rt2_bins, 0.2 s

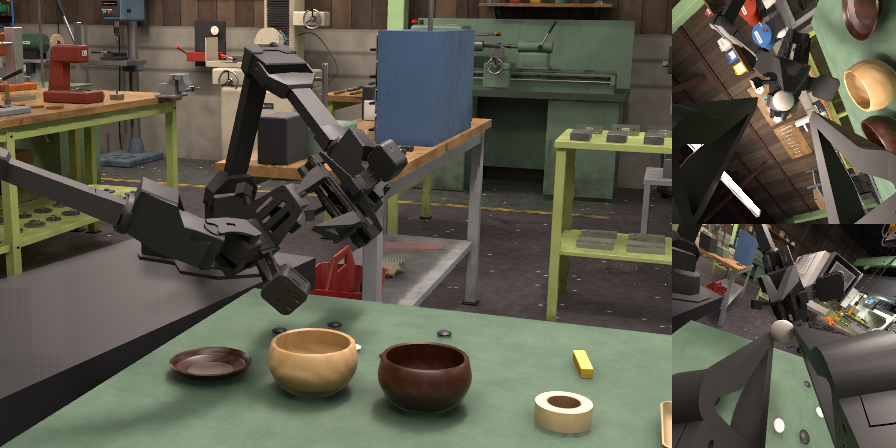R 431 70 178, 1 100 -3, 73 1 68, 20. L 433 107 184, -1 -100 2, 70 -2 -71, 50. Camera 1061 -1033 448, -45 87 -21, 89 46 1

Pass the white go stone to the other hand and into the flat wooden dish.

0 127 116 125 107 131 129 215 128 151 129 128 127 128 60
